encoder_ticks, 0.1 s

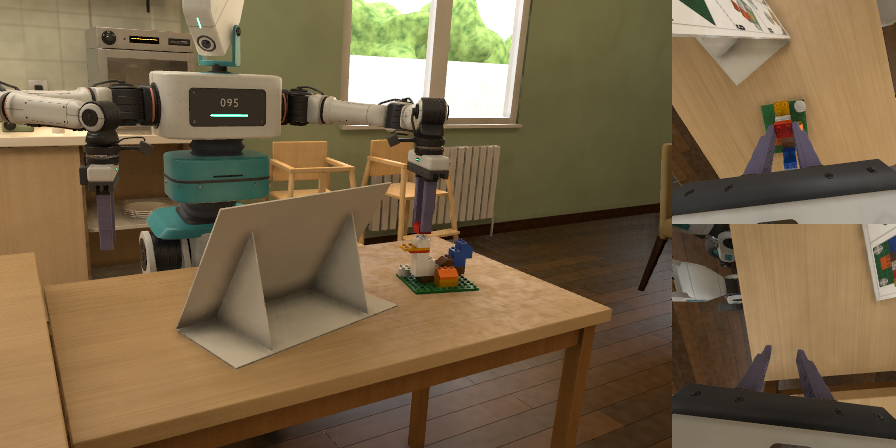R joints 97 78 -99 126 -89 88 -30, 350 -333 118, 0 0 -100, 97 -22 0, 46. L joints 86 44 -79 71 -96 98 -77, 563 328 147, 0 0 -100, -97 23 0, 30. Torso joints 275. Base. Camera 1598 -479 482, -84 47 -26, 48 88 4
3156,2938,926,3479,1030,3050,1709,46,3029,2546,1155,2853,960,3157,1170,30,275,0,0,2048

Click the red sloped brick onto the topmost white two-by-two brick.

3156,2938,926,3478,1030,3050,1709,46,3026,2545,1154,2854,958,3154,1177,0,275,0,0,2048
